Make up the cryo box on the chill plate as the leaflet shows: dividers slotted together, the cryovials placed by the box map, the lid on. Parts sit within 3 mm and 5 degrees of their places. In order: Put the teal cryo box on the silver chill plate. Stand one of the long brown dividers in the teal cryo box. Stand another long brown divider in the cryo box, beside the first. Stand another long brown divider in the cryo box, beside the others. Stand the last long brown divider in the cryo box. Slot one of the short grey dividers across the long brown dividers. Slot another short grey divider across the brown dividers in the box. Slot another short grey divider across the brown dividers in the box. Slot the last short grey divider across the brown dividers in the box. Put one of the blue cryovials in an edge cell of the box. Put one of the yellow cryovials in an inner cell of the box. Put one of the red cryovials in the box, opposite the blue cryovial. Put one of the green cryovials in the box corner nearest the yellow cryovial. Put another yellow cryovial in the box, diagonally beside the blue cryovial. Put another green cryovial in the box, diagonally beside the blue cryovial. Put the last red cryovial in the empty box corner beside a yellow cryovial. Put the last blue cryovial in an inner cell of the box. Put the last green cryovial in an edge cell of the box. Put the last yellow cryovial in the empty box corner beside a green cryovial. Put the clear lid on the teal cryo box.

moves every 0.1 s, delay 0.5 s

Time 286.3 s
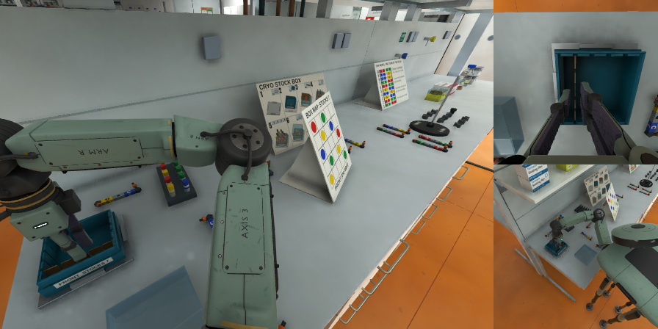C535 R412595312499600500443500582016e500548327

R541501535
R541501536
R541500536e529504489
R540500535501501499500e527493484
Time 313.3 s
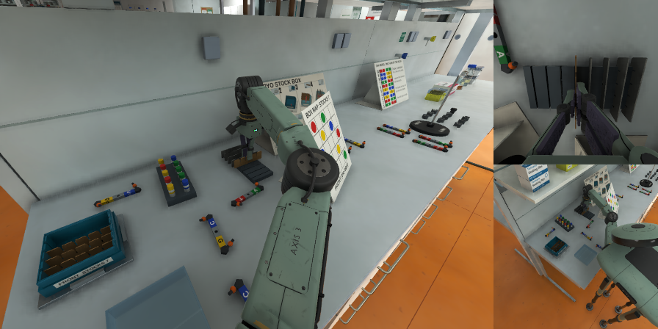C535 R502598407500600500444500583001e529560324

R456500465
R456501465499499501500
R456500465
R456500465
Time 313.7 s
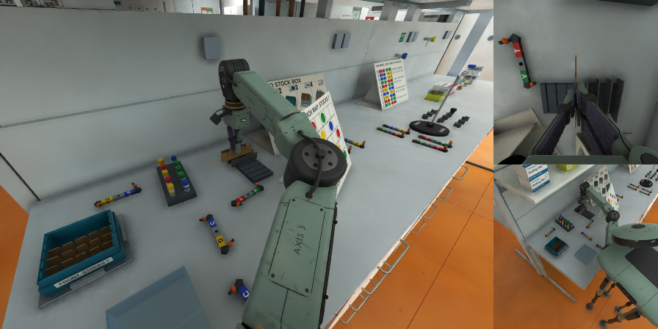C535 R487589395501600501444500583001e532555321

R456501465
R456501465
R457500465
R456500465
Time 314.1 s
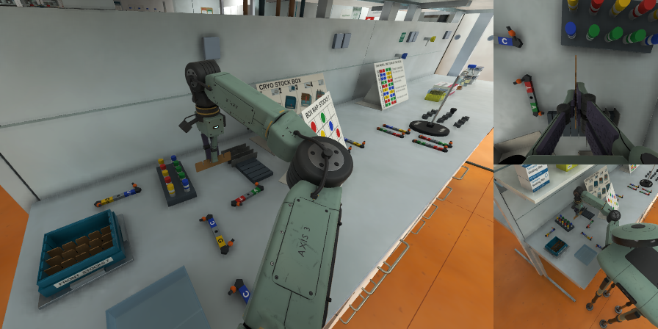C535 R469588380500600501443500582001e531554321

R457500466
R457500465
R456500465
R456500465
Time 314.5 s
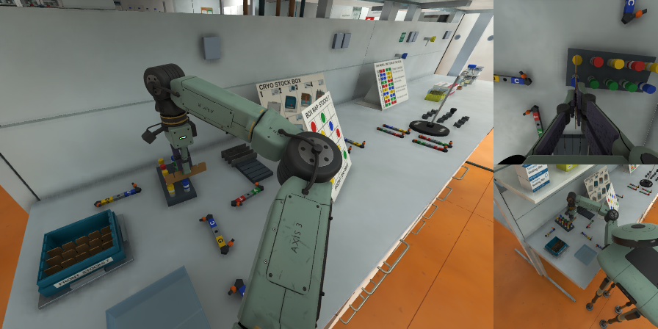C535 R450589365500600501443500582001e524552323

R457500466500499500500
R457500466
R456501465
R458502466
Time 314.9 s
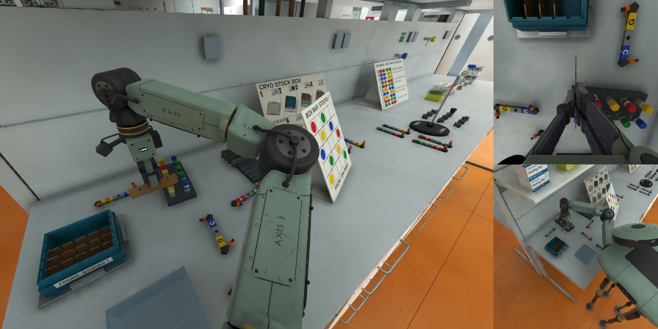C535 R431588350500600500443500582001e513550326

R466504472
R476507480
R487507490
R496505497
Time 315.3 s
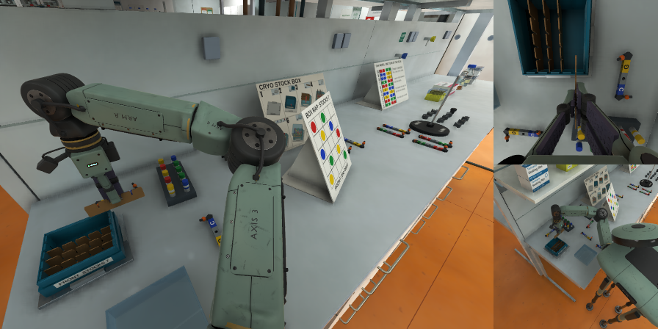C535 R412589336501600501443500582001e497547327

hold
hold
hold
R500501500
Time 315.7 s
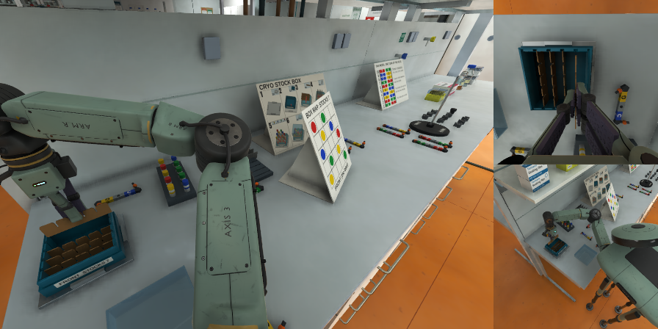C535 R399591325501600501443500582001e487546326

R500503500
R500505501499500500500
R500505501
R500505500
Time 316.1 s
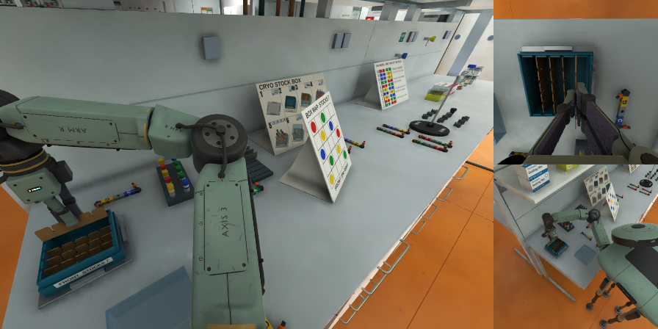C535 R399592325500600500443500582001e487547326

R500505500
R500505500
R500506500
R500506500
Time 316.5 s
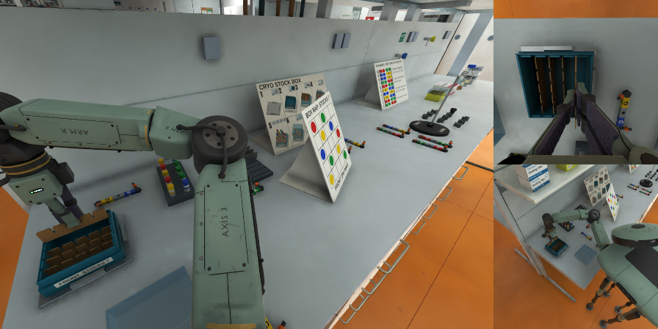C535 R399593325500600499443501582001e488548327

R500505500
R500505500
R500505500
R500506500
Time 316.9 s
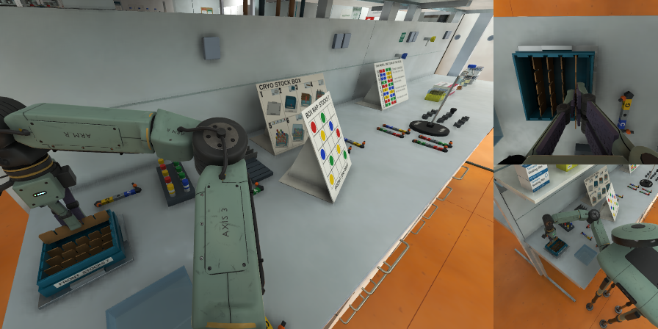C535 R399596325500600500443500582001e488549327

R500506500
R500505500
R500505500
R500505500
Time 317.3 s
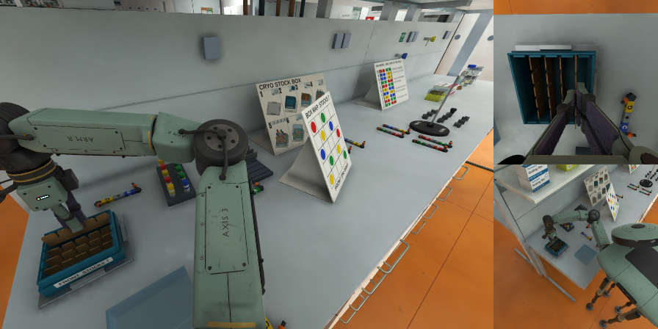C535 R399598325500600500443500582001e488550328

R500505500
R500506500
R500506500
R500505500
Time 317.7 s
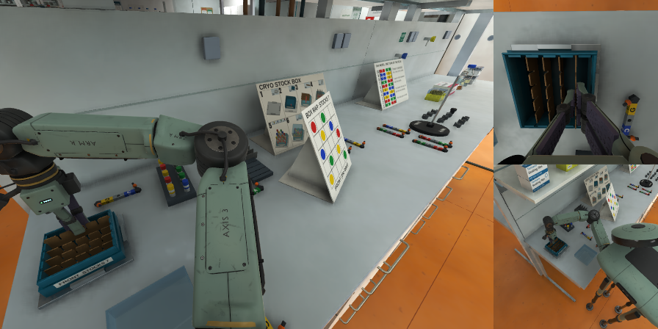C535 R399600325500600500443500582001e488551328

hold
hold
R500502500500499500510
R500502500500499500507
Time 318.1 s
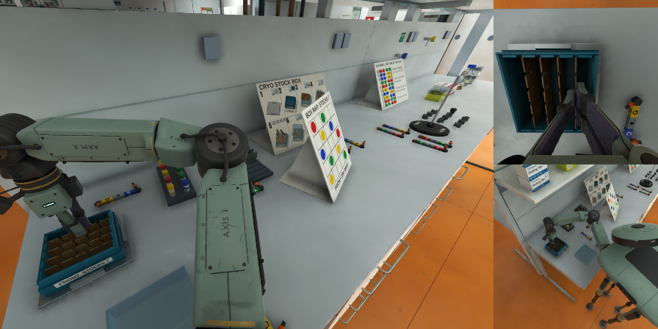C535 R399603325500600500443500582001e488552329

R500502500500500500500
hold
R501491500500500500503
R502477501
R509470509
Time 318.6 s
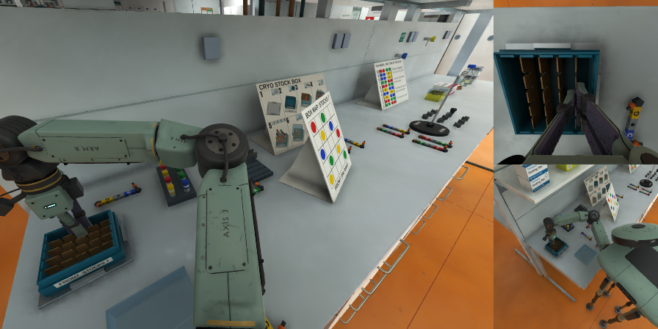C535 R399603325500600500442500581005e488552329

R522471520
R534478530
R540488535
R541496537
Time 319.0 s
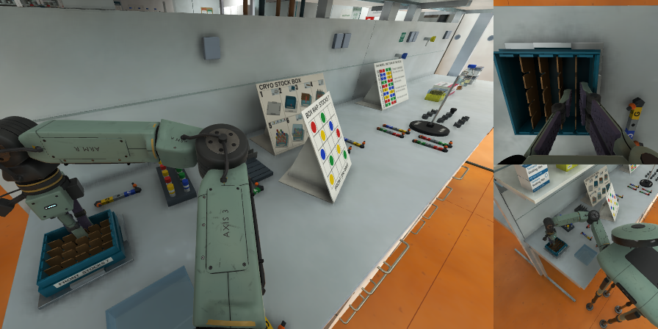C535 R399601325500600500442500582014e489550328

R541500537
R541500537
R542500538
R541500537501501500500
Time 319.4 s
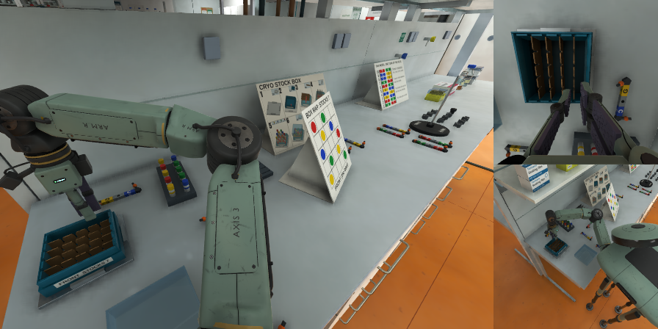C535 R409590334500600500442500582016e500548327

R541501536
R541500537
R541500537
R541500538
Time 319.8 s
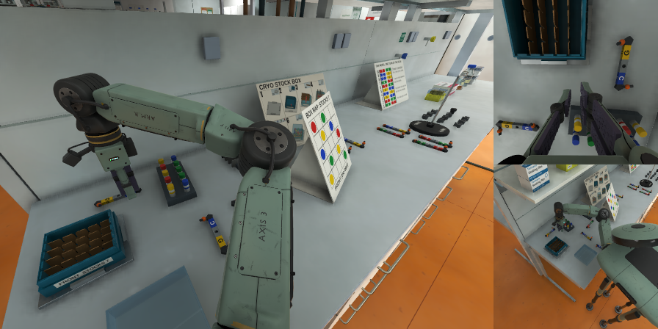C535 R427590350500600499442500582016e513551326

R541501537
R540501536
R542500537
R540500536
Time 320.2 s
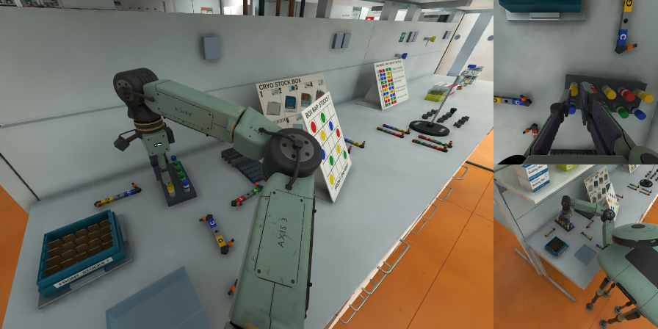C535 R445590366499600500443500582016e523554324

R540500536
R541500537
R541500537501501499500
R539502537
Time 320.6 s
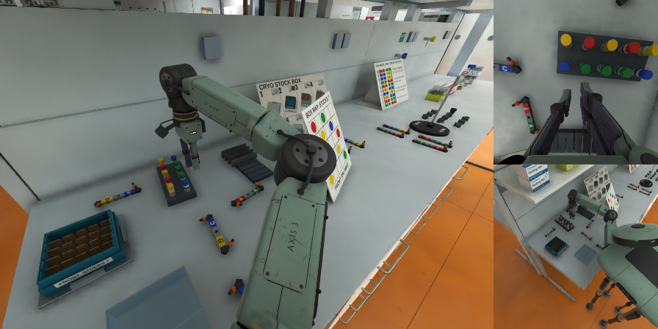C535 R463590382499600500443500582016e527555323

R539506537
R533512531
R522518521
R510518511
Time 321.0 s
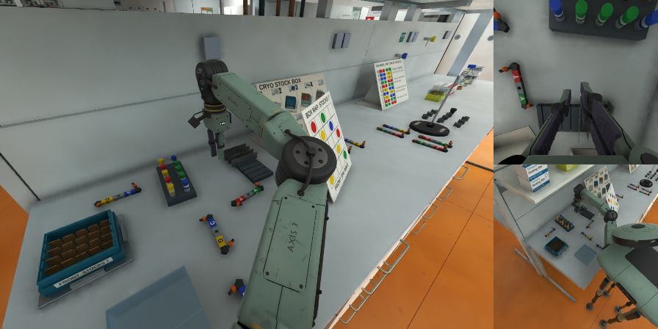C535 R481590398499600499443500582016e525556324

R503512505
hold
hold
R500500500500500500500
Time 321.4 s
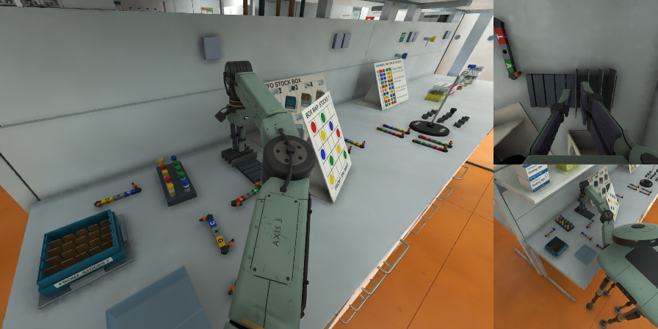C535 R496593411499600499444500583016e517559328

hold
hold
R500505499
R501511497
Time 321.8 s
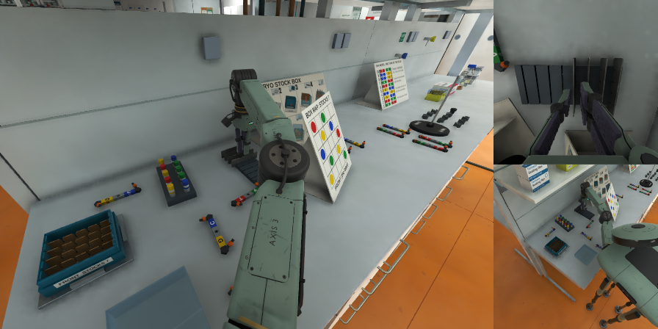C535 R498598413500600500444500583016e518560328

R501513497500501500500
R500510499
R500506500
hold
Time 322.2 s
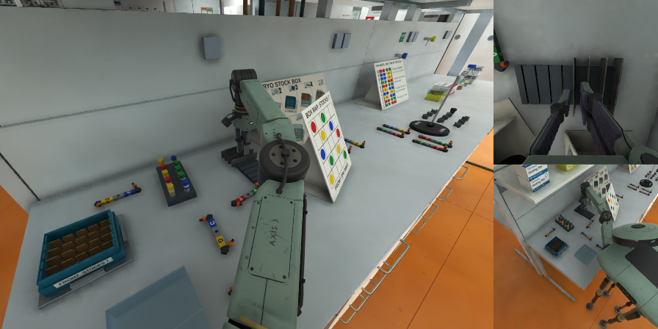C535 R498598413500600500443500582016e518561328

hold
R500500500500500500484
hold
hold
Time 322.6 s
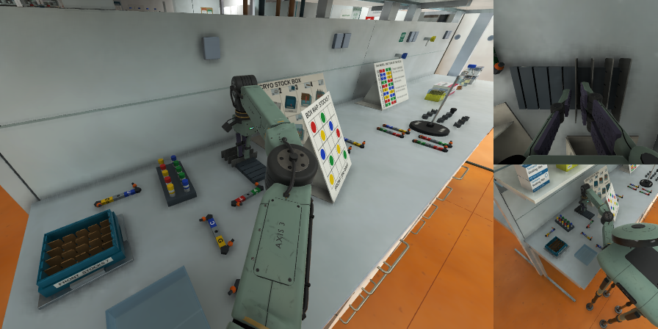C535 R498603412500600500444500583016e522563327

hold
hold
hold
hold
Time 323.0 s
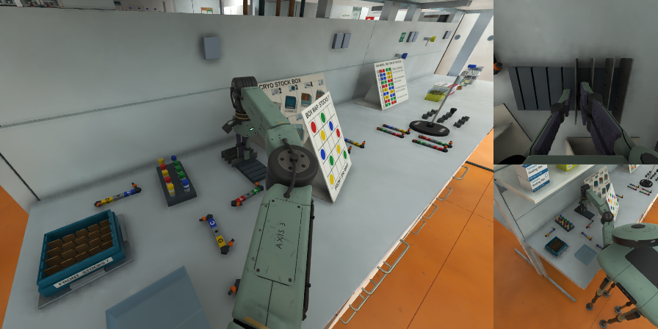C535 R499603412500600500444500583010e522563327

hold
hold
hold
R500487500
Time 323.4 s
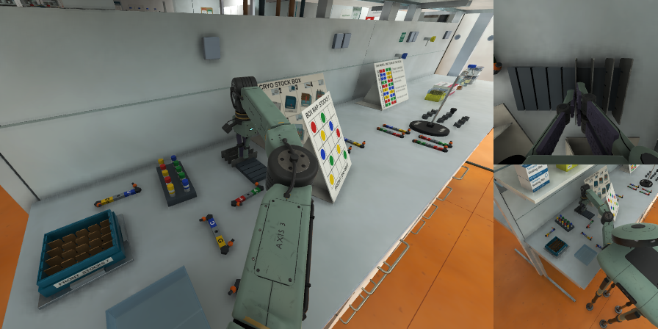C535 R498603412500600500444500583001e522563327

R499474498
R491464491500505500500
R482464482500510500500
R471474472500514500500
R464486464499516500500
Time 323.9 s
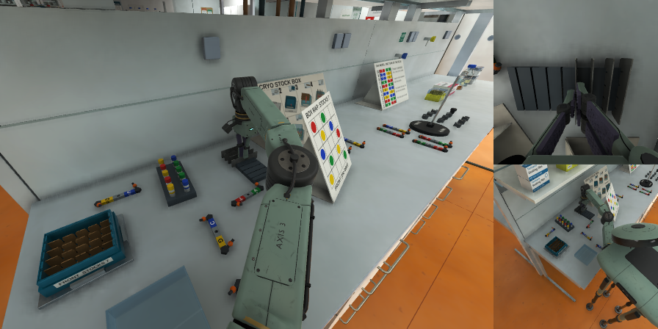C535 R499601412500600500444500583001e521562327

R462495461499517500500
R460498460499517501500
R460500460499517501500
R460500461499517501500
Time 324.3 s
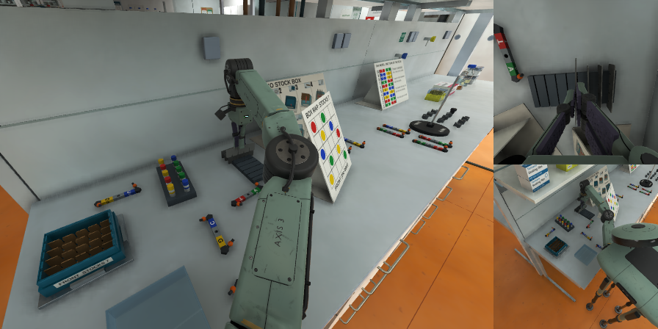C535 R491587405500600501455499589001e522555325

R459500460499517501500
R460500460499517501500
R461501461499517501500
R460500461499518501500
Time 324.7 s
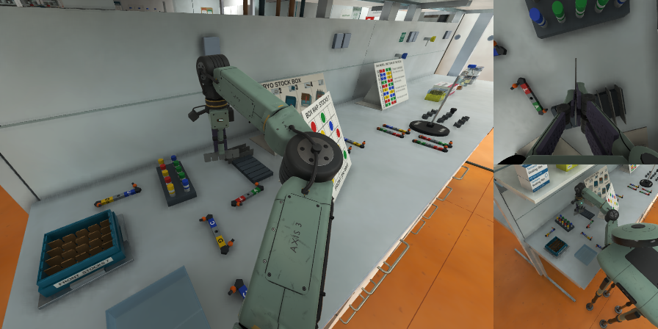C535 R475586389501600501478499598001e529553322

R460500460499517501500
R459500460499517501500
R461500462499517500500
R460500461499517500500
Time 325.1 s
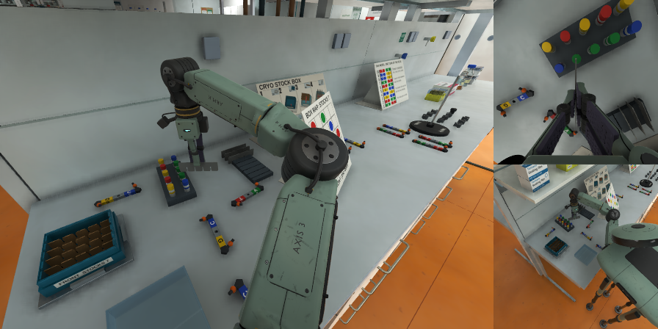C535 R458586372500600501504499600001e528550321

R460500460500517500500e477499507
R460500460500517501500e475502508
R460500461499517501500e471502508
R461500462499517500500e468503508
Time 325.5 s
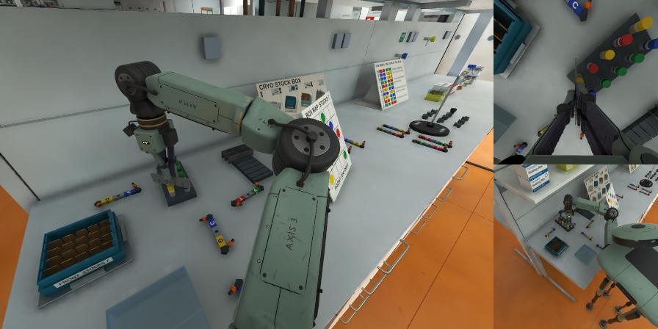C535 R441586355500600500529500596001e522545321

R461500462500517500500e467497504
R460500461500517501500e464498503
R461500461500517501500e463502503
R463502463499516500500e463500500
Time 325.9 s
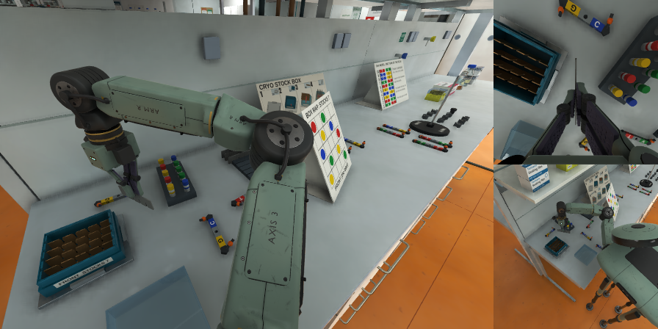C535 R423586338500600500552500585001e510544323

R469505470499514500500e468503500
R478507479500510501500e476510503
R489507489500505501500e488511504
R496505496
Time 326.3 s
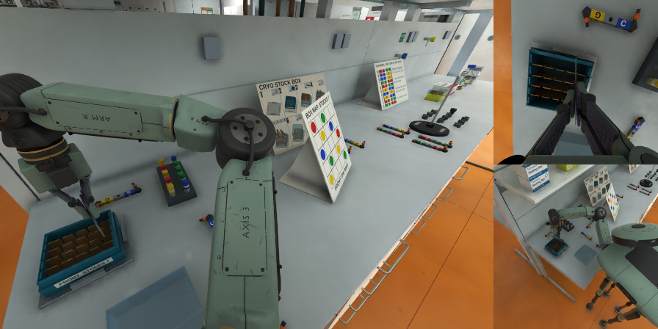C535 R407586322500600500572500570001e495544325

R500502500
hold
hold
hold
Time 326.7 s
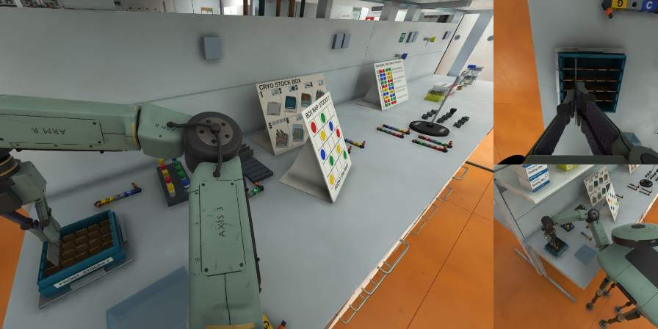C535 R397589312500600500581500558001e484546326

R500502500
R500504500500501500500
R500505500
R500505500
R500506500
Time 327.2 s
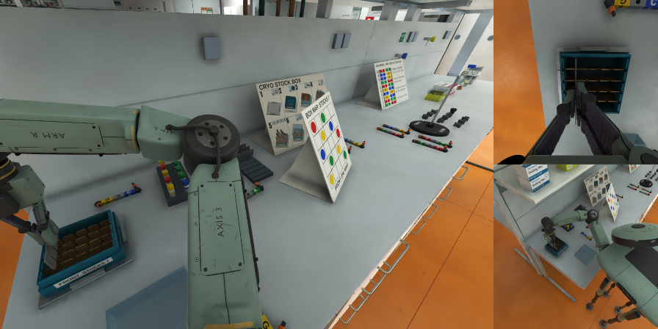C535 R396589312500600500581500558001e484547326

R500506500
R500506500
R500506500
R500506500
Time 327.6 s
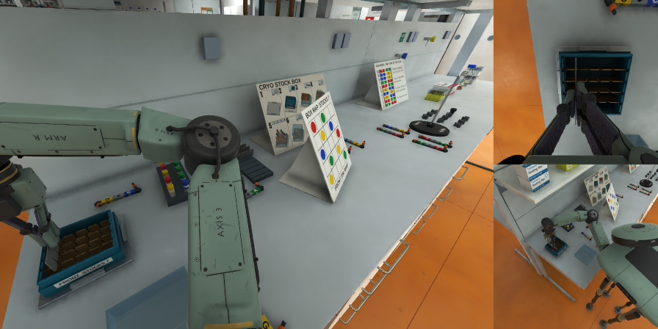C535 R396591312500600500582500557001e484547326

R500505500
R500506500
R500506500
R500506500
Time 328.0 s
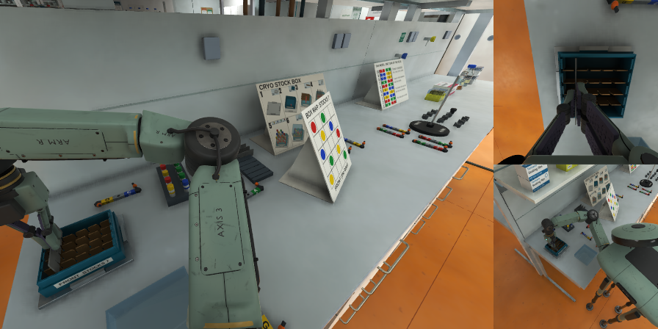C535 R396594312500600500582500557001e484549327

R501506500
R501506500
R500505500
R500504500
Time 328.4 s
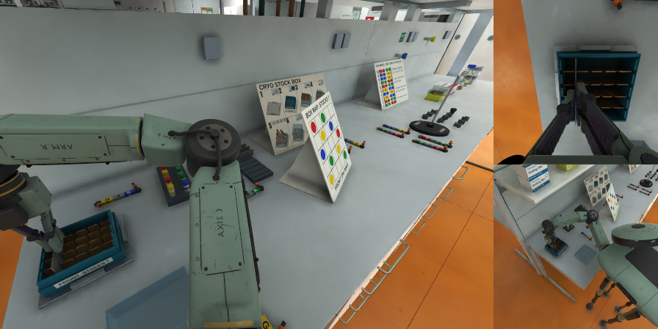C535 R396596312500600500582500557001e484550327

hold
hold
hold
R500499500500500500510
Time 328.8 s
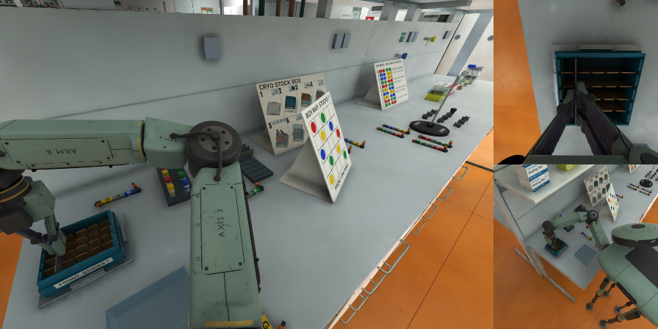C535 R397599312500600500582500557001e485551328

R500498500500500500507
hold
R500498500500500500505
R500490500
R500482500
